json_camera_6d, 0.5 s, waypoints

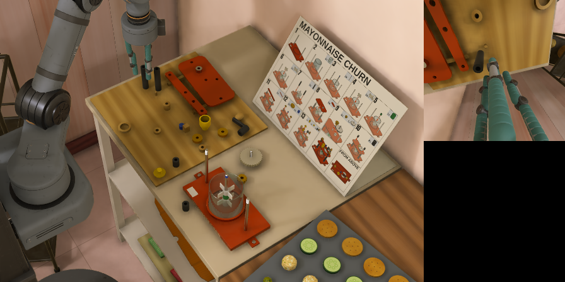R -202 -212 1943, -1 64 77, -45 68 -58, 36. Base. Camera 2265, 0 -64 -77
{"arm": {"position": [-0.202, -0.212, 1.943], "rotation": [0.895, 0.348, -0.281, -0.447, 0.684, -0.577], "gripper": 0.036}, "base": [0.000, 0.000, 0.000]}

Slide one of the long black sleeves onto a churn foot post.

{"arm": {"position": [-0.203, -0.208, 1.947], "rotation": [0.895, 0.345, -0.282, -0.446, 0.692, -0.567], "gripper": 0.013}, "base": [0.000, -0.001, 0.000]}
